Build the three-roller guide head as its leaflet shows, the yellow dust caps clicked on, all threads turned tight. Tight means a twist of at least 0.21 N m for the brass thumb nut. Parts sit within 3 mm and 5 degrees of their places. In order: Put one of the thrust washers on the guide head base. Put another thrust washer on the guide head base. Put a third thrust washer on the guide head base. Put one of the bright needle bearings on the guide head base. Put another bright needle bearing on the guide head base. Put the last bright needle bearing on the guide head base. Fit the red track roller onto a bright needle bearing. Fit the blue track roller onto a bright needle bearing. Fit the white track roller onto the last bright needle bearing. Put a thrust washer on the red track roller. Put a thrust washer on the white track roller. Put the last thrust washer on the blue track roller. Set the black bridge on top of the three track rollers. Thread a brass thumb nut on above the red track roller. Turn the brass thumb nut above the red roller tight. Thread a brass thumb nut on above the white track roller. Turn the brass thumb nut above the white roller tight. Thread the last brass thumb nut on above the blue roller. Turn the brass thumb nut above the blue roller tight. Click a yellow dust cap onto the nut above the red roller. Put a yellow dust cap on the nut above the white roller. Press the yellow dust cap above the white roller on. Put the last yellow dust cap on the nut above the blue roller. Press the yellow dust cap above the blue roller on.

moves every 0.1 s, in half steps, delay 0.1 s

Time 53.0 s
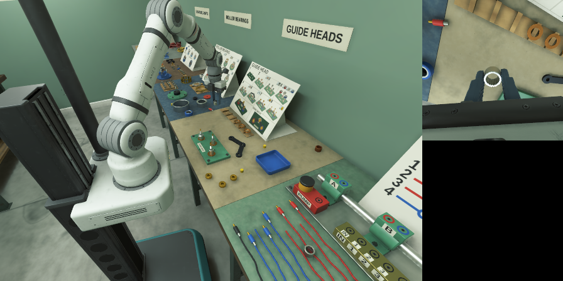C535 R493624508500600500579500438025e457508441

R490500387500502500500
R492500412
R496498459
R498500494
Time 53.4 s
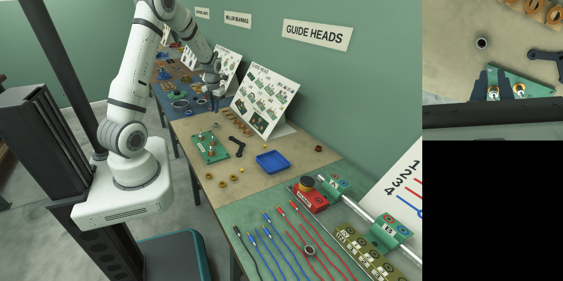C535 R492624488500600501578501437016e456500431

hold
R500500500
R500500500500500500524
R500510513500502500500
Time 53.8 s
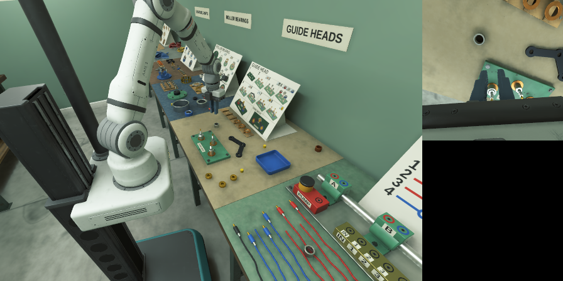C535 R492624488500600500578500438016e456500431

R502522529500506500500
R504538549500510500500
R505550562500514500500
R503558552500514500500
